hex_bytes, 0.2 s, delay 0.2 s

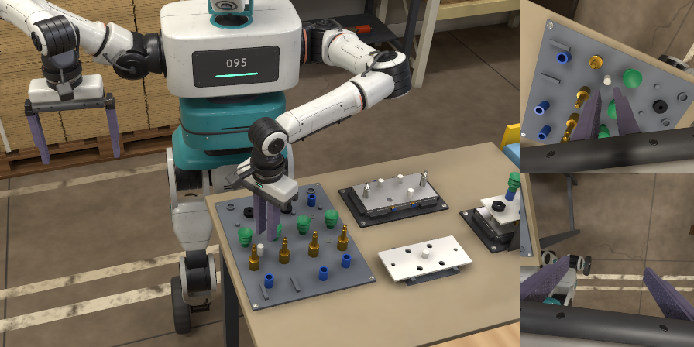R -354 736 949, 0 100 0, -99 0 -17, 128. L 25 928 923, 1 100 1, -75 0 67, 22. Base. Camera 991, 1 64 77, 100 -1 0

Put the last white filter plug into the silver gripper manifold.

8008008008008008000008097FD8097FF8017EAD4C800800800
